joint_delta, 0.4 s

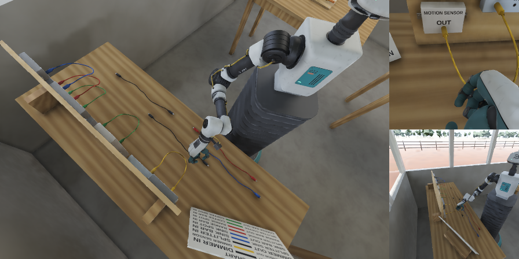R joints -11 28 117 10 -72 82, 414 -351 85, 29 39 -88, 54 -82 -19, 12, tips 17 28 106, 17 67 108, 7 43 74, -10 40 66, -21 39 60. Torso joints 427. Base. Camera 645 -437 1009, -39 2 -92, -20 97 11

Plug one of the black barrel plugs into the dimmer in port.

R428531515528623382501t500500500i500501500m500500500r500500500l500500500 B500500500
